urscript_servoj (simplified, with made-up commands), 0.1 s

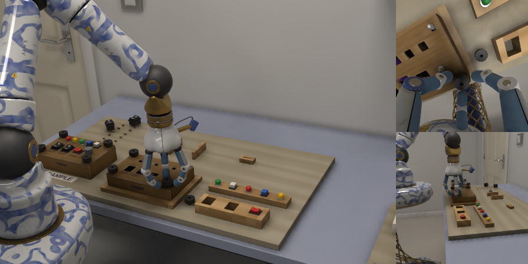R joints -24 31 -63 130 42 43 77, 356 -167 84, 0 0 -100, -82 -57 0, 36, tips 0 -26 146, 23 13 146, -22 13 147. Torso joints 534. Base. Camera -592 -832 766, 77 46 -44, 48 -87 -7
servoj([-0.4227, 0.5393, -1.0934, 2.2709, 0.7343, 0.7471, 1.3493])
rq_move(190)
set_thumb([0.000, -0.026, 0.146])
set_index([0.023, 0.013, 0.146])
set_middle([-0.022, 0.013, 0.147])
set_torso([0.534])
set_base([0.000, 0.000, 0.0000])

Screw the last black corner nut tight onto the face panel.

servoj([-0.4505, 0.5214, -1.1259, 2.2665, 0.7048, 0.7658, 1.3722])
set_middle([-0.022, 0.014, 0.147])
set_base([0.000, 0.000, 0.0001])
